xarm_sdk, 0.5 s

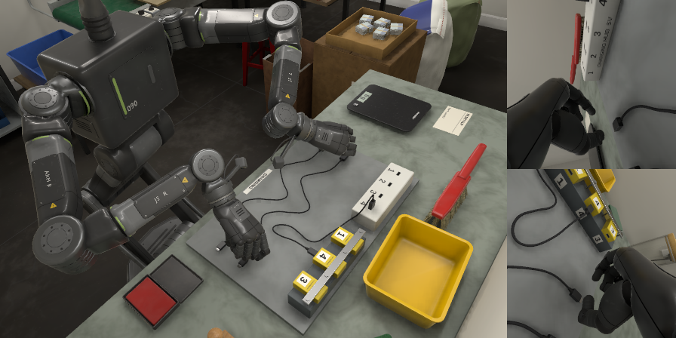R 514 -201 46, 2 -31 -95, 100 -6 4, 13, tips 18 27 106, 17 67 107, 6 43 74, -10 40 66, -21 39 59. L 580 206 61, 15 71 -68, -99 12 -9, 15, tips 15 -26 124, 15 -68 125, 6 -43 74, -10 -40 66, -21 -39 60. Base. Camera 830 -561 790, -42 57 -71, 85 52 -8
right.set_servo_cartesian([514.2, -201.4, 45.7, 177.5, 18.2, 86.0])
right.set_gripper_position(116)
right.move_thumb(17.5, 27.1, 106.5)
right.move_index(17.5, 67.1, 107.3)
right.move_middle(6.5, 43.2, 74.0)
right.move_ring(-9.7, 40.4, 66.0)
right.move_little(-21.2, 39.3, 59.4)
left.set_servo_cartesian([579.8, 205.8, 61.0, -172.1, 46.3, -91.0])
left.set_gripper_position(130)
left.move_thumb(14.6, -25.8, 124.3)
left.move_index(15.4, -67.5, 125.5)
left.move_middle(6.2, -43.4, 73.9)
left.move_ring(-9.9, -39.9, 66.3)
left.move_little(-21.4, -39.0, 59.6)
base.move(0.0, 0.0, 0.0)

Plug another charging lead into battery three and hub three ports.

right.set_servo_cartesian([509.4, -204.3, 35.6, 177.6, 18.3, 81.7])
right.move_thumb(17.4, 27.1, 106.8)
right.move_index(17.3, 67.6, 107.3)
right.move_middle(6.5, 43.6, 73.3)
right.move_ring(-9.7, 40.5, 65.8)
right.move_little(-21.0, 39.3, 59.4)
left.set_servo_cartesian([574.9, 211.8, 49.7, -177.0, 49.8, -97.8])
left.set_gripper_position(129)
left.move_thumb(14.7, -25.5, 124.4)
left.move_index(15.3, -67.8, 125.5)
left.move_middle(6.1, -43.3, 73.6)
left.move_ring(-9.9, -40.0, 65.7)
left.move_little(-21.2, -39.1, 59.4)
